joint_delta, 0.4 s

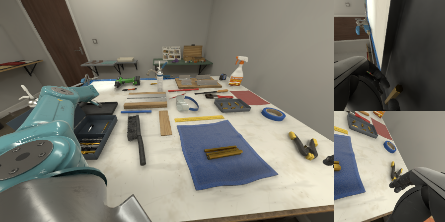R joints 110 39 -79 125 -108 97 -98, 457 -123 186, 0 0 -100, 100 0 0, 96, tips 15 -12 123, 21 106 124, 4 106 125. L joints 94 85 -123 37 55 -54 34, 162 916 20, -69 26 -68, -33 -94 -3, 13, tips 18 -27 106, 18 -67 108, 7 -43 74. Torso joints 287. Base. Head 44 35. Camera 139 61 439, 59 57 -58, 69 -72 0

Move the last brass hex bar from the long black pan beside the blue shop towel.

L447478485469553533512500t500500500i500500500m500500500 B500500500
